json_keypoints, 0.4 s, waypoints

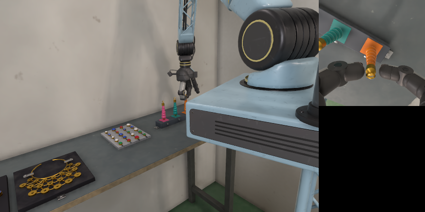R 570 -386 114, 1 0 -100, 21 -98 0, 20, tips 0 -23 158, 30 125 157, 0 21 160, -30 122 160. Base. Camera -55 582 457, 62 -72 -31, -77 -63 -7
{"arm": {"points": [569.8, -386.9, 234.3, 566.1, -366.7, 114.4, 574.7, -406.1, 114.3], "thumb": [0.0, -22.9, 158.0], "index": [30.3, 124.6, 157.1], "middle": [0.0, 20.7, 160.0], "ring": [-30.3, 121.7, 159.7]}, "base": [0.0, 0.0, 0.000]}

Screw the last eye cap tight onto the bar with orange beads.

{"arm": {"points": [571.9, -387.4, 234.8, 554.2, -377.3, 114.8, 590.4, -395.8, 114.8], "thumb": [0.0, -23.6, 157.6], "index": [30.3, 124.2, 157.4], "middle": [0.0, 21.0, 159.9], "ring": [-30.3, 125.2, 156.3]}, "base": [-0.1, 0.0, 0.000]}
